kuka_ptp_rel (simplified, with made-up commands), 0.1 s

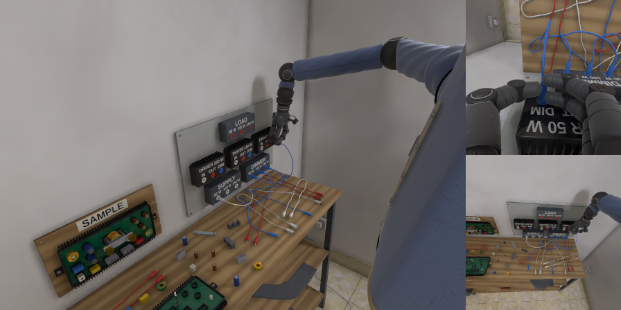R joints 99 65 -108 87 -72 0 23, 799 -628 219, 15 -1 -99, 3 100 -1, 2, tips 0 -14 160, 15 8 161, -15 13 161. Torso joints 835. Base. Camera 113 538 750, 60 -70 -40, -77 -63 -6

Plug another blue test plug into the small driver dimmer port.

PTP_REL {A1 -0.12, A2 -0.26, A3 0.02, A4 -0.45, A5 0.08, A6 0.10, A7 -0.16}
GRIP(0.0)
